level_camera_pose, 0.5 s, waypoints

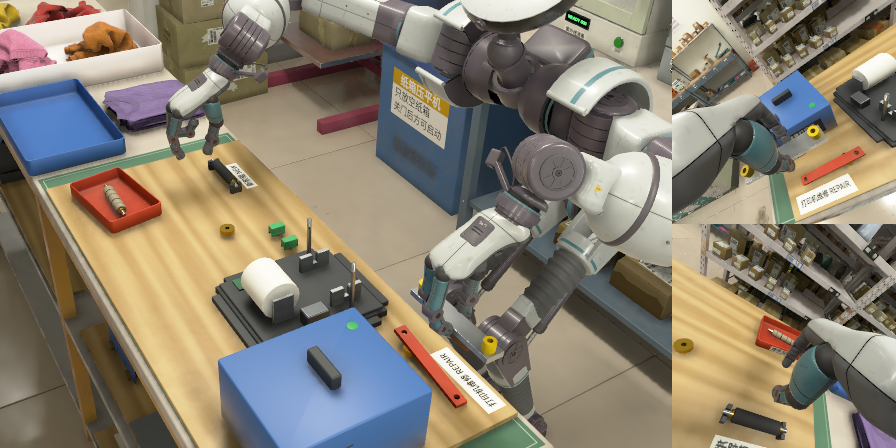R -268 860 1488, -5 100 -2, -90 -5 -44, 22, tips 22 29 153, 22 87 155, 9 54 93. L 195 781 905, 0 100 0, 85 0 53, 25, tips 21 -35 156, 31 -81 157, 4 -81 157. Base. Camera 1815, 2 57 82, 100 -3 0
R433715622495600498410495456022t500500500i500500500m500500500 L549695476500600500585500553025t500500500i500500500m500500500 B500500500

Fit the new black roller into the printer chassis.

R448721630496600498410496456021m500500499 L549695476500600500585500553011t500462488i499517495m502518493
